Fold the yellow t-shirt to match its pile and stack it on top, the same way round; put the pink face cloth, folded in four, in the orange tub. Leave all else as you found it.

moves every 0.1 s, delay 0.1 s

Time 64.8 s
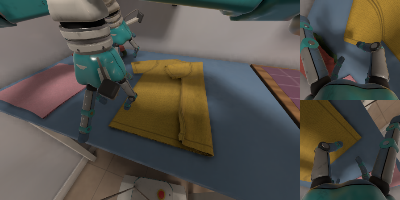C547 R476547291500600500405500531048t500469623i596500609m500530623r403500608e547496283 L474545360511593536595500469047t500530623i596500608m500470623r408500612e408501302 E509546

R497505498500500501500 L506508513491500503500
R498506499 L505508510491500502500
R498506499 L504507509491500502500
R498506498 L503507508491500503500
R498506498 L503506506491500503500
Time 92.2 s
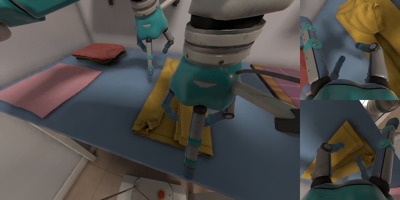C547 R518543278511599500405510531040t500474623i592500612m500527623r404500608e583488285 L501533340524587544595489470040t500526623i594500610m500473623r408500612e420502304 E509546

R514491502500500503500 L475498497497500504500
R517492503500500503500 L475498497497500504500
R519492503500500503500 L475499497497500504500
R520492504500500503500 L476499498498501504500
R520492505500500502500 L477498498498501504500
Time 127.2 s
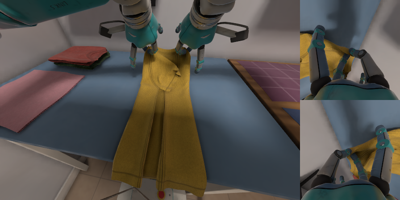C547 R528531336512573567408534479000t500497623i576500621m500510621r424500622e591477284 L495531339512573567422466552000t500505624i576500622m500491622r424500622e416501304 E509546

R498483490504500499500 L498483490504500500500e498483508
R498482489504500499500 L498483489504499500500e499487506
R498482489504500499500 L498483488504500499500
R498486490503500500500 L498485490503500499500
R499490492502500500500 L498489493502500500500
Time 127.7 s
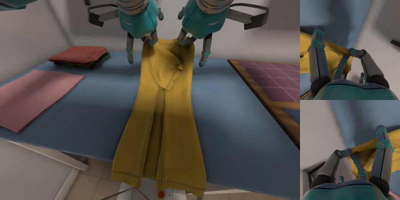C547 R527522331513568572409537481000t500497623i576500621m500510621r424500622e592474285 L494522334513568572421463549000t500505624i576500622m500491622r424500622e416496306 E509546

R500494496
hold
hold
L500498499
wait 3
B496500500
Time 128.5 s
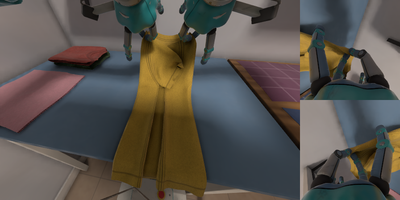C547 R527520329513567573409537482000t500497623i576500621m500510621r424500622e592473285 L493520333513567573421463549000t500505624i576500622m500491622r424500622e416495306 E509546

B486500500
B472500500
B459500500
B450500500
B444500500
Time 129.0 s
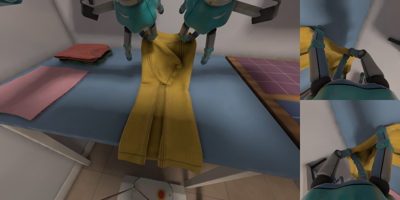C547 R527520329513567573409537482000t500497623i576500621m500510621r424500622e591473282 L493520333513567573421463549000t500505624i576500622m500491622r424500622e416495303 E509546

B443500500
L500499499 B447500499
B455500499
B466500499
B480500499
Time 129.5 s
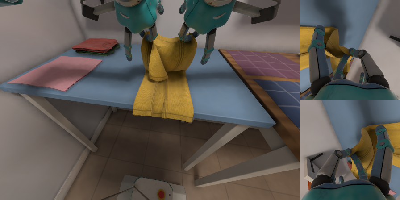C546 R527520330513567573409537482000t500497623i576500621m500510621r424500622e592473284 L494520333513567573421463549000t500505624i576500622m500491622r424500622e416496305 E509546

hold
hold
hold
hold
hold
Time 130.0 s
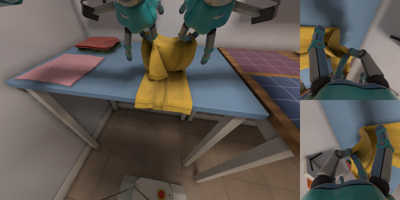C547 R527521329513567573409537482000t500497623i576500621m500510621r424500622e592473285 L494521333513567573421463549000t500505624i576500622m500491622r424500622e416495306 E509546

hold
B500500500
hold
hold
hold
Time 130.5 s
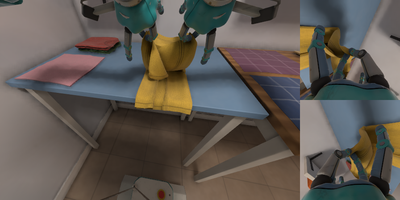C547 R527520329513567573409537482000t500497623i576500621m500510621r424500622e592473285 L494520333513567573421463549000t500505624i576500622m500491622r424500622e416496306 E509546

hold
hold
hold
hold
hold
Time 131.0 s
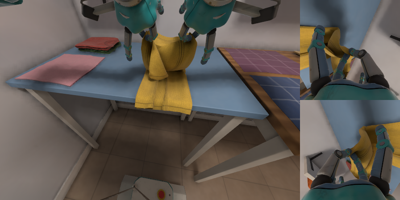C547 R527520329513567573409537482000t500497623i576500621m500510621r424500622e592473285 L494520333513567573421463549000t500505624i576500622m500491622r424500622e416495306 E509546

hold
hold
hold
hold
hold
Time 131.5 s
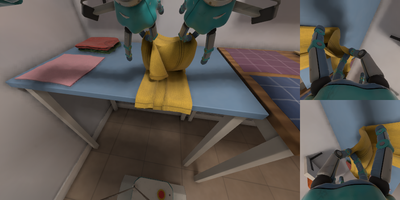C547 R527520329513567573409537482000t500497623i576500621m500510621r424500622e592473285 L494520333513567573421463549000t500505624i576500622m500491622r424500622e416495306 E509546

hold
R500498500 L500499500
R500499501 L500499501 B498500500
R500499503 L500498503 B496500500
R500498503 L500497503 B496500500
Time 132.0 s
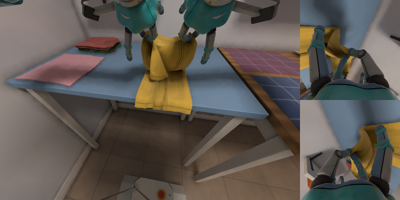C547 R527520330513567573409537482000t500497623i576500621m500510621r424500622e592473285 L494521333513567573421463549000t500505624i576500622m500491622r424500622e416495306 E509546

R501498505 L501498505 B494500500
R501499507 L501499508 B492500500
R501498507 L502498507 B492500500
R501497509 L502498508 B491500500
R502498511 L502499511 B489500500
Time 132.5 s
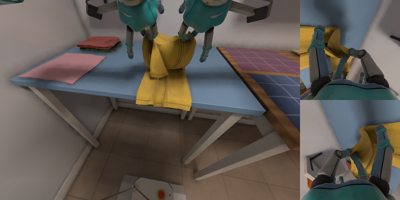C547 R528520334513567573409537482000t500497623i576500621m500510621r424500622e592473285 L494520337513567573421463549000t500505624i576500622m500491622r424500622e416495306 E509546

R502498511 L501498511 B488500500
R502498511 L501498512 B487500500
R502498513 L502498513 B486500500
R502498515 L503498514 B485500500
R502498515 L503498514 B484500500
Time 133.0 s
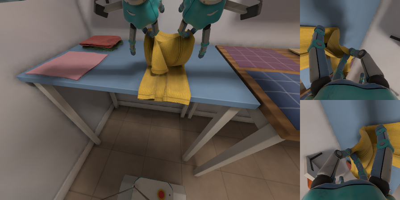C547 R529520341513567573409537482000t500497623i576500621m500510621r424500622e591472284 L495520345513567573421463549000t500505624i576500622m500491622r424500622e417493306 E509546

R502498514 L502498515 B484500500
R502498515 L502498515 B484500500
R502498516 L502499516 B484500500
R503498516 L502499515 B483500500
R503498515 L503498515 B483500500
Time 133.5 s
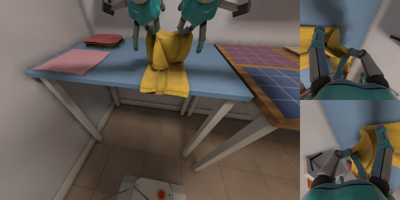C547 R530520349513567573409537482000t500497623i576500621m500510621r424500622e590472286 L497521353513567573421463549000t500505624i576500622m500491622r424500622e418492307 E509546

R503498515 L503498515e505493503 B484500500
R503499516 L502498516e504495502 B484500500
R502499516 L501499516e504497501 B484500500
R502498514 L502498514 B484500500
R502498513 L502498513 B485500500
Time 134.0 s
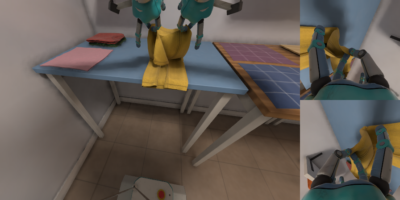C547 R532521359513567573409537482000t500497623i576500621m500510621r424500622e588472286 L498521362513567573421463549000t500505624i576500622m500491622r424500622e420490308 E509546

R502498513 L502498513 B486500500
R502498513 L502499513 B487500500
R502498511 L502498511 B488500500
R502498509 L502498510 B489500500
R501498509 L502498509 B490500500
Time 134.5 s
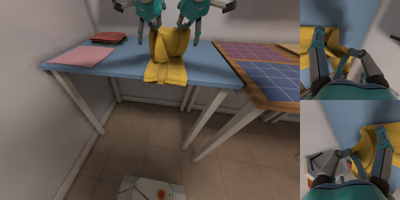C547 R533521366513567573409537482000t500497623i576500621m500510621r424500622e585472287 L499521369513567573421462549000t500505624i576500622m500491622r424500622e423489309 E509546

R501498508 L501498508 B491500500
R501498507 L501498506 B492500500
R500498505 L501498505 B494500500
R500498503 L500499504 B495500499
R501499503 L500499503
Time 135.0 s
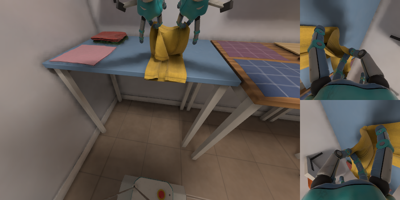C547 R534521371513567573409537482000t500497623i576500621m500510621r424500622e583473288 L500521374513567573421462549000t500505624i576500622m500491622r424500622e426488309 E509546

B498500499
hold
hold
hold
hold
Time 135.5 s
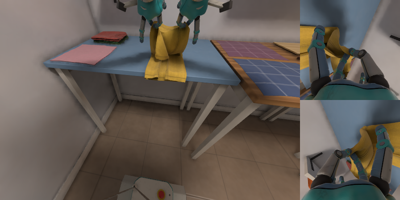C547 R534521371513567573409537482000t500497623i576500621m500510621r424500622e583473288 L500521375513567573421462549000t500505624i576500622m500491622r424500622e426488309 E509546

B500500500
hold
hold
R499500496501500500500 L500500497501501501500
R498502492502500499500 L499502494503503503500
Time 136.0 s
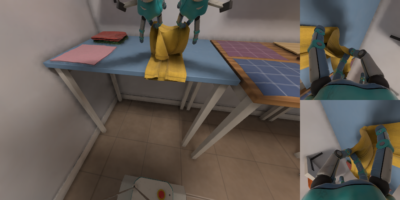C547 R534521371513567573409537482000t500497623i576500621m500510621r424500622e583473288 L500521375513567573421462549000t500505624i576500622m500491622r424500622e426488309 E509546

R498505488503500499500 L498504490504504505500
R497508484504500499500 L497506487505506507500
R497510483505499498500 L497508486506507507500
R497509483506499498500 L497509485506506507500
R497510483505500499500 L497509485506506508500
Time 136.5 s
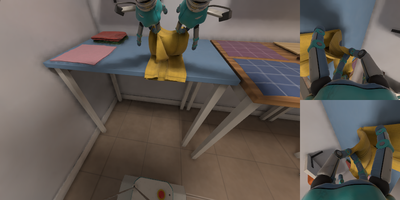C547 R533524365514562577410540484000t500497623i576500621m500510621r424500622e586476287 L499524370514562577430451552000t500505624i576500622m500491622r424500622e422490309 E509546

R498510483505500499500 L498509486507506508500
R498510484505500498500 L499511486507506508500e497490503
R498512485505500498500 L499512486506506508500e500474508
R498512485505499498500 L499511487506505507500e505466509
R498512484504499498500 L498513486506505507500e513465508
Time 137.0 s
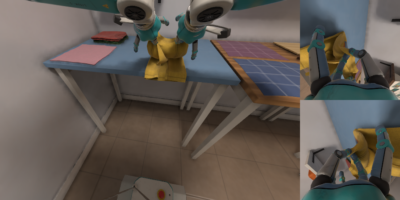C547 R531531356515553583411544488000t500497623i576500621m500510621r424500622e588483285 L498531362515554583446434552000t500505624i576500622m500491622r424500622e421483310 E509546

R498509487504500499500 L498510488505504507500e515469506
R499508490503500499500 L499508491504503505500e516476504
L499504495502502503500e510486502
R500500498 Le503494501
hold
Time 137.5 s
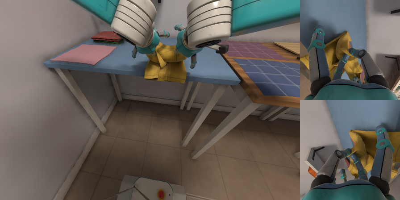C547 R531536351515549586412547489000t500497623i576500621m500510621r424500622e588486284 L497536358515548586455426550000t500505624i576500622m500491622r424500622e427473312 E509546

hold
hold
hold
hold
hold
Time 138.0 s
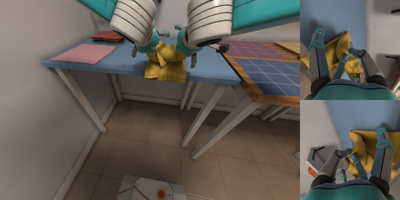C547 R531535351515549586412547489000t500497623i576500621m500510621r424500622e588486284 L497535357515549586455426550000t500505624i576500622m500491622r424500622e427471312 E509546

R499501496501500500500 L500500497501500501500e504497500
R499503493502500499500 L500502495502501501500e508494500
R499506490503500499500 L500504493503502502500e513490500
R498508489504499498500 L499507491503502503500e517487500
R498509488504499498500 L499508490503502503500e521488499
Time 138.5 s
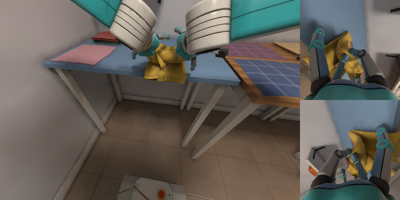C547 R530538348516546588413548491000t500497623i576500621m500510621r424500622e587489283 L497538355516546587458423548000t500505624i576500622m500491622r424500622e432468312 E509546

R499509489504500498500 L498508491503501503500e519490499
R499509490504500498500 L498508491503501504500e519493498
R499510489503500498500 L498509491503502504500e520496497
R498507491504499497500 L499507492504502503500e522496496
R499511490504499497500 L498511490504501503500e520502496
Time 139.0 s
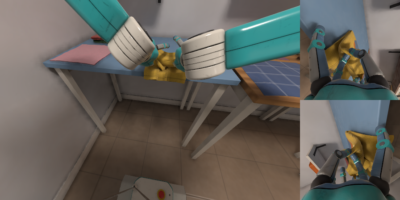C547 R529544343516539591415552493000t500497623i576500621m500510621r424500622e586494282 L496543351516542589464418545000t500505624i576500622m500491622r424500622e443464311 E509546

R500510492504499497500 L498510491504501502500e518504496
R499509492504499497500 L498510492504501502500e519506495
R499507493504500498500 L499509493503501502500e514506496
R499505495503500499500 L500506495502500502500e510505497
R499502497501500499500 L499503496501500501500e506503498
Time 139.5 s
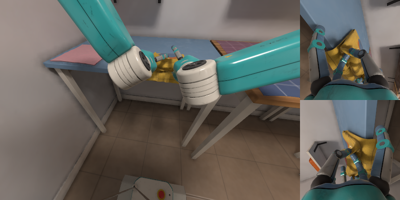C547 R529548339517532593417556496000t500496624i576500621m500510621r424500622e584498281 L496548348517537592468414540000t500505624i576500622m500491622r424500622e450466309 E509546

R500499499
hold
hold
hold
hold
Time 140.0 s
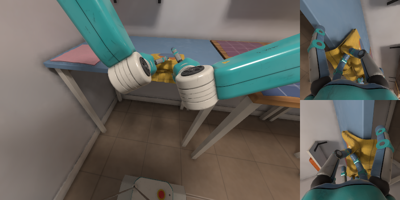C547 R529549339517531594418557496000t500496623i576500621m500510621r424500622e583499281 L495549347517536592469414539000t500505624i576500622m500491622r424500622e452467309 E509546

hold
hold
R500499498t500522482m500473479r499500499 L500499499500500501500t500477482i501500499m500530476r499500499
Rt500508491i507500496m500486490r492500496 L499499498t500490491i508500496m500516488r492500496
R500499497t500488499i514500492m500506500r485500491 L499499498500501502500t500511498i513500493m500494499r487500493
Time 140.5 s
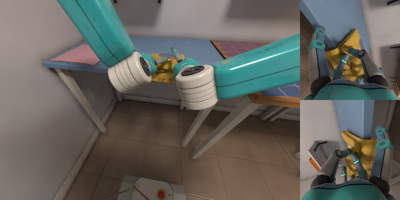C547 R529549339517531594418557496000t500496623i576500621m500509621r424500622e584499281 L495549347516536592469413540000t500505624i576500622m500491622r424500622e452467309 E509546

R500499497501500499500t500479501i517500490m500517503 L499499498500501502500t500519500i515500491m500482501r485500491e497501501
R500499497t500479501i515500490m500521504r489500492 L499499497499501502500t500520500m500479502e494502502
R499499496m500516503r491500493 L499499497499501502500t500515500i506500495e494501502
R499499496t500494500m500507501 L499498497500501502500t500506500m500493501r497500497
R500499497t500499500m500501500 L499498497500501502500i503500497r497500497
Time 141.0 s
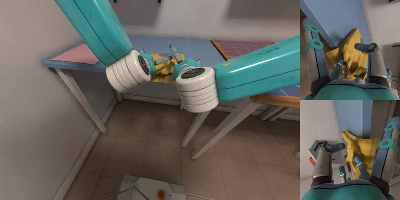C547 R529549337517530594418558497040t500473623i595500610m500527623r407500611e584499280 L495549346517538591473413541040t500526623i591500613m500474623r410500614e450466309 E509546

R500499497501499500500 L499498498499501502500r496500497
Rr499500499 L499499498499500502500r496500497e496500501
L500499498500500501500
R500499499 Lr497500497
Lr497500497
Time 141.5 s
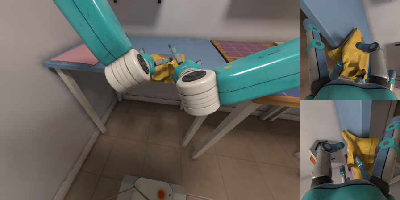C547 R529550337516529594418558496040t500473623i596500609m500527623r404500609e584499280 L495550345516539591476412542041t500527623i590500614m500473623r407500611e449467309 E509546

Lr497500497
Lr498500498
hold
hold
R499499497 L499498497499500501500r498500498
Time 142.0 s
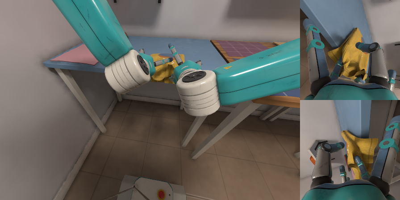C547 R529550337516529594418558496040t500473623i596500609m500527623r404500608e584499280 L495550345516539591476412542041t500527623i590500614m500473623r408500612e449467309 E509546

R499499493 L498498494499501503500r498500498e496501501
R499500489500501500500 L497498491498502504500r498500498e493500502
R499500487 L496498489497502505500e493497502
R500499486 L496497489497502506500e493496502
R501498487499500500500 L495497490497503506500r496500497e492496502
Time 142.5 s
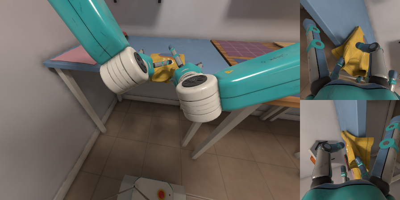C547 R529550332517529594418558497040t500473623i596500609m500527623r404500608e584501279 L493549341516543589484413546041t500527623i590500614m500473623r410500614e446466310 E509546

R502498488498500500500 L494497491497503505500e491497502
R503497490497500500500 L494496491498503505500e491497502
R505496490496500501500 L493496491497503506500r497500497
R507494490496500501500 L491495493497503506500r497500497
R508493490497500501500 L489494494497503506500r497500497
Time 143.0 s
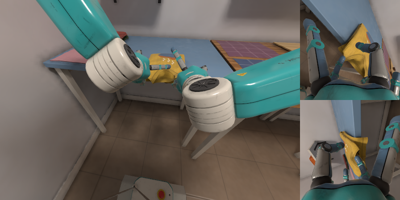C547 R530549327517534593418557494040t500473623i596500609m500527623r404500608e587500279 L490548337516549586495414551041t500527623i590500614m500473623r407500611e443464311 E509546

R509493490497500500500 L488494494497503506500r498500498
R511492491496500500500 L488493495497503506500
R512491492496500501500e508496498 L488493495497503505500e489490501
R510492494497500501500e511491499 L489494497498502504500r498500498e486495501
R508494496498500500500e509492499 L492495498498502503500r498500498e487499501
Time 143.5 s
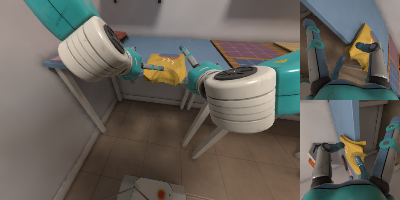C547 R536546321516541590417555490040t500473623i596500609m500527623r404500608e595496278 L483545334515556581508417556041t500527623i590500614m500473623r408500613e437456312 E509546

R505496498e505496499 L496496498499501502500r498500498e492500501
Re501499500 Le498501500
R500498499
L500499500r496500497
hold
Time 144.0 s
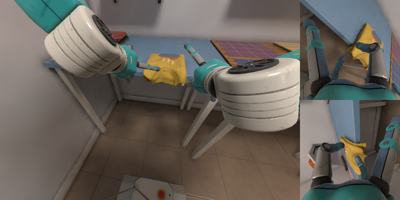C547 R538545321516542589417555489040t500473623i596500609m500527623r404500608e596495278 L482545333514558580510418557041t500527623i590500614m500473623r410500614e435456312 E509546

hold
Lr497500497
L500498499r497500497
R502498498500499500500 L501496499498501501500r497500497
R504497496499498500500 L501493499496503503500r498500498
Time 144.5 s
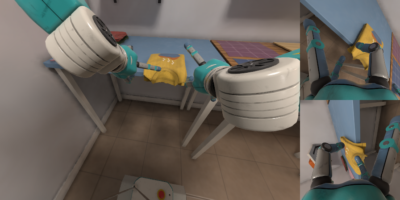C547 R538545321516542589417555489040t500473623i596500609m500527623r404500608e596494278 L482545333514558580511419557041t500527623i590500614m500473623r407500612e435456312 E509546

R506496495499497499500 L503490500494504505500
R507495493499495499500 L504488500493505506500
R509494493500494499500 L505486501491507507500r498500498
R510494492500494498500 L506486501489507509500r498500498e501469493
R510494491499494498500 L508486501489507509500r498500498e507470491
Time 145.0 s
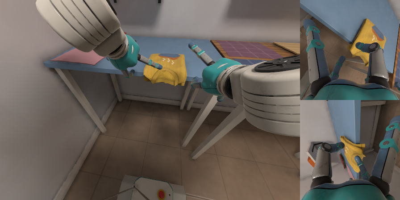C547 R541543318510543590419556482040t500473623i596500609m500527623r404500608e603490275 L484540334515570570525429566041t500527623i590500614m500473623r409500613e434443309 E509546

R510494491499493498500 L509488501489508509500e510473490
R510494492499493498500 L509490502489508509500
R511493492499494499500 L509492502489507508500r496500497
R511493491499494499500 L510495502489507507500
R510494491499494498500 L511497502489509507500e509494496
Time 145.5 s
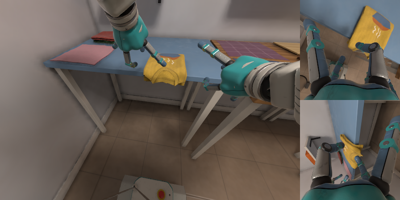C547 R547540313500545589424558471040t500473623i596500609m500527623r404500608e612483271 L488535335510585552545449573041t500527623i590500614m500473623r409500613e440431304 E509546

R510494492499494498500 L512497503489510506500r497500497e503501500
R510493492499493498500 L513498504489510505500r497500497
R511494491499493498500 L514499504489510505500r497500497
R511494491499494499500 L516499504489510505500r498500498
R510494492499494499500 L517498505488510505500
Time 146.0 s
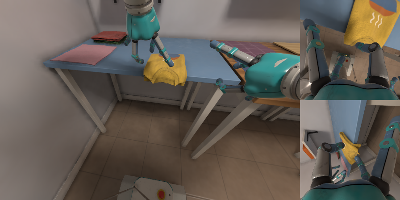C547 R552538309491546588430560462040t500473623i596500609m500527623r404500608e619477266 L495535336509594534561468572041t500527623i590500614m500473623r407500612e442433305 E509546

R509493492499493498500 L517499506488510504500
R510494492499493498500 L518500506489510504500r496500496
R510494492499494499500 L519500506489510505500
R510494492499495499500e509486487 L519500506490510504500
R508495493499495499500 L516500505492508503500
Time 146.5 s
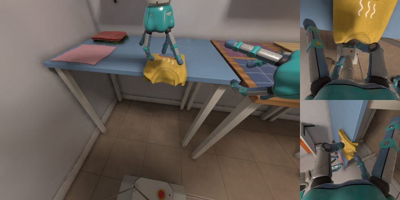C547 R557535305482549586436561452040t500473623i596500609m500527623r404500608e627469258 L505536339504599511576490565041t500527623i590500614m500473623r408500612e445446308 E509546

R506496495499496499500 L512500503494506503500
R504496496500497499500 L509499502496504502500
L505499501498502500500
hold
hold
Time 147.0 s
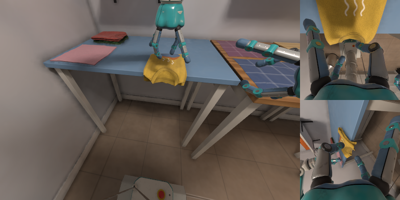C547 R560534303478550584440561448040t500473623i596500609m500527623r404500608e630464253 L511536341501600500582499557041t500527623i590500614m500473623r408500612e452454308 E509546

R500499499 L499498499
hold
hold
hold
Lt500507503i500500499m500493503r500500499
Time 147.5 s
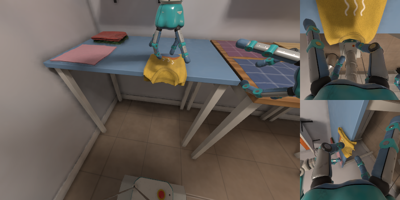C547 R560534303478550584440561448040t500473623i596500609m500527623r404500608e630464253 L511536341501600500582499557041t500527623i590500614m500473623r408500612e452454308 E509546

Lt500520504i494500504m500477504r507500505
Lt500535502i487500508m500463502r515500509
Lt500539497i486500507m500461497r516500508
Lt500527496r511500505
Li495500501
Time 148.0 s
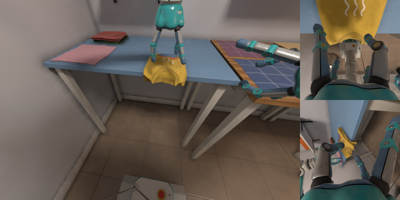C547 R560534303478550584440561448040t500473623i596500609m500527623r404500608e630464253 L511536341501600500582499557114t500564625i575500623m500437626r424500623e452454308 E509546

Lt500505499
hold
Lt500501500
Lm500499500
Rt500493502i497500502m500508502r504500503
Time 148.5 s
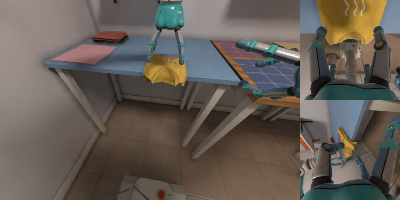C547 R560534303478550584440561448040t500473623i596500609m500527623r404500608e630464253 L511536341501600500582499557126t500573623i572500623m500428623r427500623e452454308 E509546

Rt500477504i489500508m500523504r512500509
Rt500463502i482500512m500538502r519500513
Rt500463498i481500511m500537498r520500511
Ri485500508m500527496r515500508
Rt500486496
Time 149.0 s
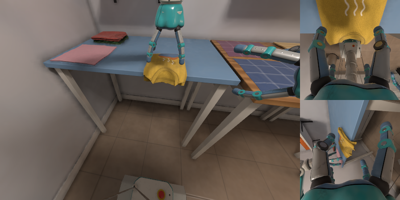C547 R560534303478550584440561448114t500435626i578500621m500563626r422500621e630464253 L511536341501600500582499557126t500573623i572500623m500427623r427500623e452454308 E509546

hold
hold
Rt500501500 B502500500
Rt500501500 B511500500
B526500500
